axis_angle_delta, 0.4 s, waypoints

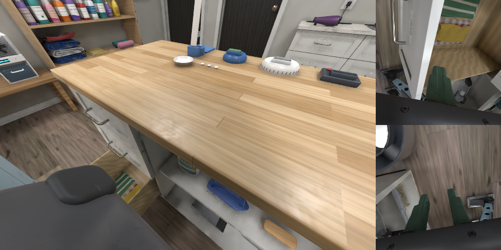R 240 -459 499, 0 -1 -100, -100 0 0, 31. L 15 546 454, 48 -25 -84, 87 1 50, 0. Base. Head 35 44. Camera 266 47 1041, 59 41 -69, 57 -82 0

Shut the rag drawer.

right position: 0.0 0.0 0.0
left position: -4.1 -0.3 -2.8; rotation: 0.54 -0.77 0.33 13.8
base: 0.0 0.0 0.0
head: 0.1 0.0
